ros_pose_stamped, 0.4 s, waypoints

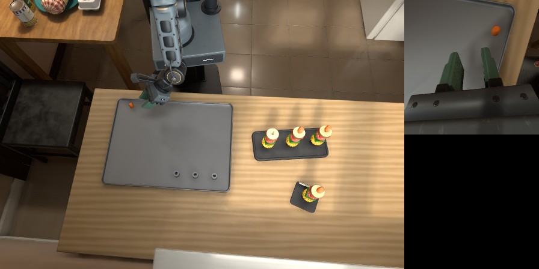R 374 -135 942, 14 -69 -71, -98 -19 -1, 30. Camera 882 50 1865, -35 1 -94, 12 99 -4
pose: {position: {x: 0.3742, y: -0.1355, z: 0.9415}, orientation: {x: 0.712, y: -0.589, z: 0.299, w: 0.240}}
gripper: {position: 0.0302}

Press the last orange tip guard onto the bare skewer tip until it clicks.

pose: {position: {x: 0.3380, y: -0.2200, z: 0.9135}, orientation: {x: 0.610, y: -0.692, z: 0.258, w: 0.287}}
